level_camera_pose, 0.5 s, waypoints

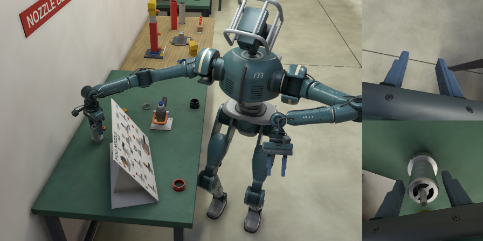R -426 1037 1340, 0 100 1, -72 -1 69, 60. L 365 977 971, -7 77 -63, -99 1 11, 44. Base. Camera 1114, -1 59 80, 100 1 0
R393759585500600501428499569060 L591744493493577437401501511044 B500500500

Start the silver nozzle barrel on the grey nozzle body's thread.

R393760585500600501428499569022
